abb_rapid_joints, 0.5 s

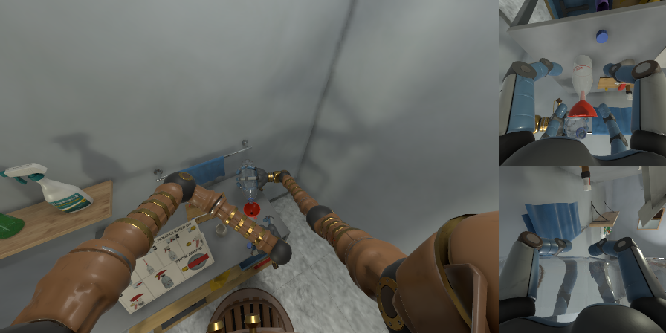R joints 23 36 -43 39 119 -82 -150, 752 -32 239, 7 100 0, -62 4 79, 45, tips 0 -41 174, 28 0 173, 0 24 173, -38 0 174. L joints -4 66 -124 110 31 -98 97, 439 -110 177, 58 12 -81, -70 58 -42, 109, tips 0 64 178, 64 0 178, 0 -64 178, -64 0 179. Torso joints 574. Base. Camera 117 -14 1037, 67 -9 -74, -14 -99 0
T_ROB_R: MoveAbsJ [22.5,35.9,-43.0,38.7,118.8,-82.0,-150.1], vmax, fine, tool0;
T_ROB_R: g_MoveTo 45.0;
T_ROB_R: Set_thumb [0.0,-40.8,174.1];
T_ROB_R: Set_index [28.3,-0.1,173.3];
T_ROB_R: Set_middle [0.0,23.8,173.0];
T_ROB_R: Set_ring [-37.9,0.0,174.0];
T_ROB_L: MoveAbsJ [-3.8,66.2,-123.7,110.0,30.9,-98.4,96.8], vmax, fine, tool0;
T_ROB_L: g_MoveTo 108.7;
T_ROB_L: Set_thumb [0.0,64.2,178.2];
T_ROB_L: Set_index [64.2,0.4,178.4];
T_ROB_L: Set_middle [-0.2,-64.1,178.5];
T_ROB_L: Set_ring [-64.3,-0.1,178.8];
Set_torso [573.5];
Set_base [0.0,0.0,0.0];

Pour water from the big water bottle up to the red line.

T_ROB_R: MoveAbsJ [22.9,36.2,-42.8,39.2,117.7,-82.7,-153.5], vmax, fine, tool0;
T_ROB_R: g_MoveTo 30.2;
T_ROB_R: Set_thumb [0.0,-40.0,173.8];
T_ROB_R: Set_index [25.0,3.4,172.2];
T_ROB_R: Set_middle [4.0,20.5,172.0];
T_ROB_R: Set_ring [-37.0,-0.8,174.3];
T_ROB_L: g_MoveTo 108.9;
T_ROB_L: Set_thumb [0.0,64.4,178.2];
T_ROB_L: Set_index [64.5,0.4,178.4];
T_ROB_L: Set_ring [-64.1,-0.2,178.8];
Set_base [0.1,0.0,0.0];
